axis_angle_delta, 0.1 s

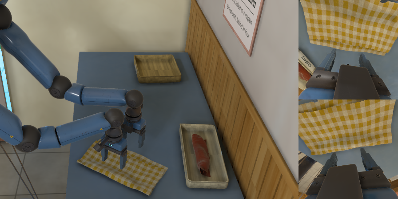R 572 -14 93, 0 1 -100, 91 -42 0, 75. L 635 121 93, 1 0 -100, -91 42 -1, 75. Base. Camera 721 -1154 1201, -2 82 -57, 100 6 6

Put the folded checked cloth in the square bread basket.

right position: 0.2 0.0 -0.1; rotation: 0.19 0.98 -0.04 0.1
left position: 0.1 0.0 -0.1; rotation: 0.20 0.98 -0.02 0.1
